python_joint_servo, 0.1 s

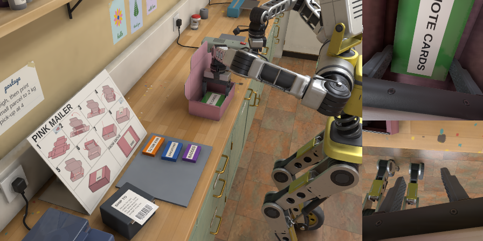R joints 117 44 -103 116 -70 88 -131, 377 -154 152, 0 0 -100, 33 -94 0, 60. L joints 101 -3 -117 63 -71 78 -29, 497 -13 21, 0 14 -99, 100 0 0, 92. Torso joints 373. Base. Camera 132 1244 862, 31 -74 -60, -92 -39 0
right.servo_j([2.040, 0.772, -1.792, 2.017, -1.225, 1.530, -2.282])
right.gripper.move(0.060)
left.servo_j([1.756, -0.058, -2.039, 1.097, -1.240, 1.368, -0.514])
left.gripper.move(0.092)
torso.move(0.373)
base.move(0.000, 0.000, 0.000)

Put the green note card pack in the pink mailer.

left.gripper.move(0.102)
